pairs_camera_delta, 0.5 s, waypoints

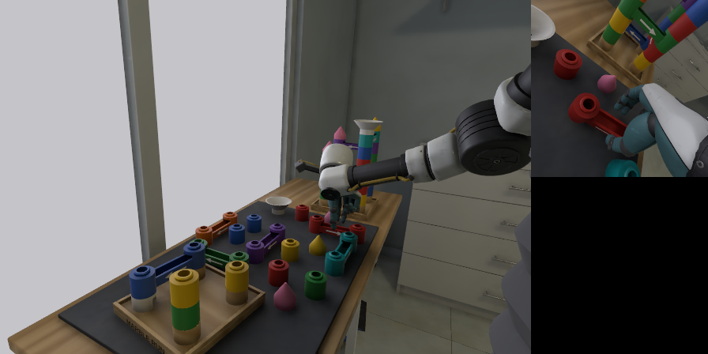R 206 127 886, -2 96 26, 50 -22 84, 44, tips 15 18 124, 24 77 125, 6 77 125, -10 40 66, -21 40 59. Base. Camera 410, 2 -96 -27

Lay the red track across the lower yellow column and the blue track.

position x=-1 y=+21 z=+6 rotation rx=+0.2 ry=+0.0 rz=+0.0 grip=+1 thumb thumb_x=+0 thumb_y=-1 thumb_z=+0 index index_x=+0 index_y=-1 index_z=+0 middle middle_x=+0 middle_y=+0 middle_z=+0 ring ring_x=+0 ring_y=+0 ring_z=+0 little little_x=+0 little_y=-1 little_z=+0 | base forward=+0 left=+0 turn_left=+0.0
